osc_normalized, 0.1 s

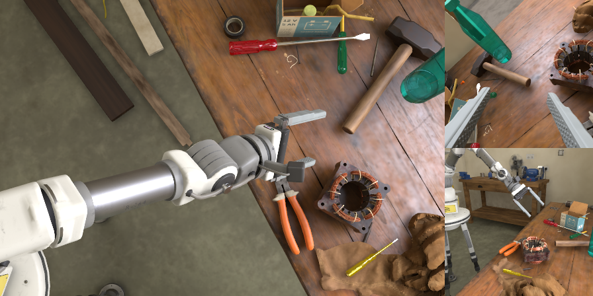R 482 -577 948, 48 -61 -63, -84 -13 -52, 80. Camera 311 -466 1693, 14 5 -99, 30 -96 0

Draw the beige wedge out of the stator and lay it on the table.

[-0.068, -0.124, -0.029, -0.152, 0.075, 0.106, -1.00]
